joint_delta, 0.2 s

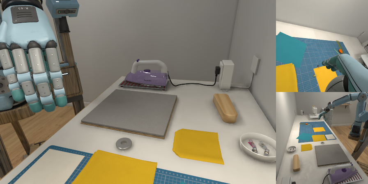R joints -94 4 -73 113 -18 32 35, 727 126 299, 0 0 -100, 100 0 0, 96, tips 15 -12 123, 21 106 124, 4 106 125, -13 107 122, -28 104 102. Torso joints 524. Camera 1050 135 412, -82 40 -42, 46 89 -5

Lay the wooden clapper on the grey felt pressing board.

R501502503500504500498500t500502500i500498500m500498500r500498500l500498500
